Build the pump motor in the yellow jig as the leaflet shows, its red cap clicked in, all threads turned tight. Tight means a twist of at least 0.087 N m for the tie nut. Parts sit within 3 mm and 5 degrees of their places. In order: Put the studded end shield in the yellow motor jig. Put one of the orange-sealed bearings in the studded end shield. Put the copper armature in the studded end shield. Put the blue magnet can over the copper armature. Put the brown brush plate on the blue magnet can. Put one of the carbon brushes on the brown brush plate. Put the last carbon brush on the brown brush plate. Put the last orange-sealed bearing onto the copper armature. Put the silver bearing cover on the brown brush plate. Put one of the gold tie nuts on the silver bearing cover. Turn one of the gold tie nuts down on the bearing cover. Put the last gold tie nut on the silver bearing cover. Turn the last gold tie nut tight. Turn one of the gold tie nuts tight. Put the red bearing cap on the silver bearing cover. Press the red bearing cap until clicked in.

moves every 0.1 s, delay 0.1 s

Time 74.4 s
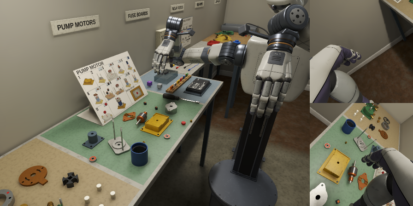C529 R513590501500600500450500414096t515488623i521606624m504606625r487607622l472604602e538598581 L569570376500600500550500586096t515512623i521394624m504394625r487393622l472396602e658556390

hold
B500500498
B500500493
B500500486
B500500479
B500500472
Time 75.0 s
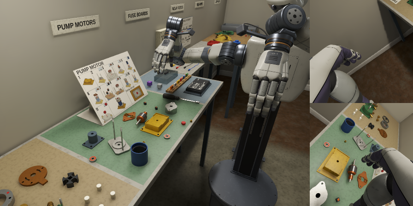C529 R513590503500600500448500414096t515488623i521606624m504606625r487607622l472604602e540598583 L567570377500600500552500585096t515512623i521394624m504394625r487393622l472396602e655556390

B500500465
B500500458
B500500451
B500500445
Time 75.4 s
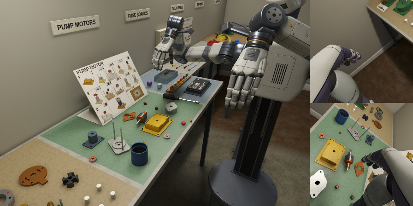C529 R513590517500600500440500420096t515488623i521606624m504606625r487607622l472604602e547598593 L555570386500600500560500580096t515512623i521394624m504394625r487393622l472396602e644556390

B500500441
B500500435
B500500429
B500500425
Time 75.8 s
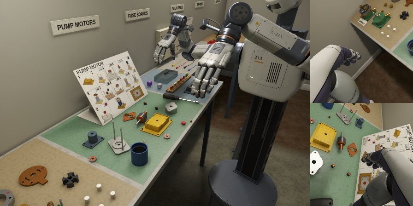C529 R517590540500600500428500431096t515488623i521606624m504606625r487607622l472604602e563598609 L536570404500600500572500569096t515512623i521394624m504394625r487393622l472396602e625556393

B500500422
B500500418
B500500415
B500500413
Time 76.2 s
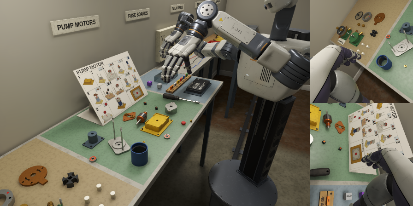C529 R527590569500600500414500448096t515488623i521606624m504606625r487607622l472604602e587598627 L516570432500600500586500552096t515512623i521394624m504394625r487393622l472396602e600556402

B500500412
B500500411
B500500409
B500500410
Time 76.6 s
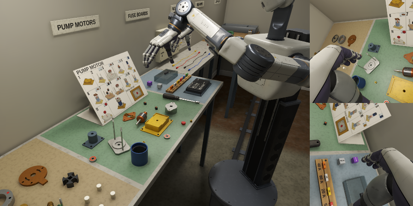C529 R546590598500600500404500471096t515488623i521606624m504606625r487607622l472604602e619598639 L502570469500600500596500529096t515512623i521394624m504394625r487393622l472396602e576556419

B500500410
B500500411
B500500414
B500500416
